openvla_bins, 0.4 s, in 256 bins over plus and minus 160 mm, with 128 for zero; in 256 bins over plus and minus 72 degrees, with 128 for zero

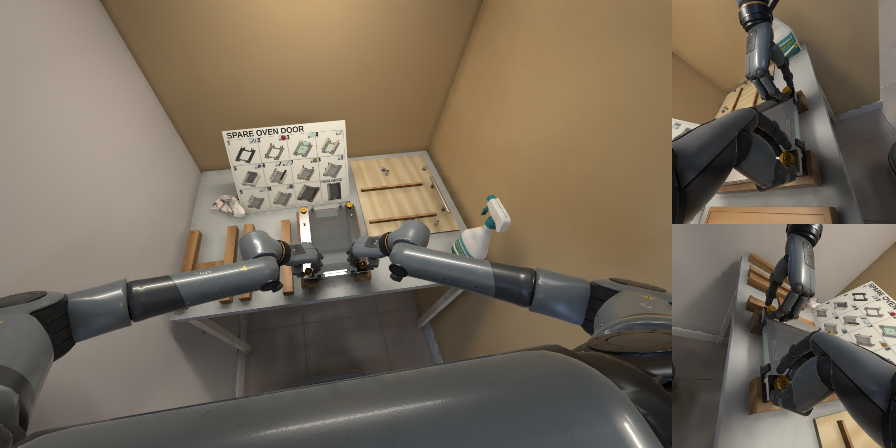R 80 123 781, 1 57 82, -91 -33 24, 23, tips 17 27 123, 25 67 125, 6 67 124, -13 40 66. L -83 140 767, 0 58 81, -87 40 -29, 23, tips 17 -27 124, 25 -66 125, 6 -67 124, -13 -40 67. Base. Camera 760, 0 -57 -82

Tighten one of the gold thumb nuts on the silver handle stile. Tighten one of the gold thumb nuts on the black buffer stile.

130 127 129 128 92 75 61 128 128 128 128 128 128 128 128 128 128 128 128 129 128 128 128 91 75 60 128 128 128 128 128 128 128 128 128 128 128 128 128 128 128
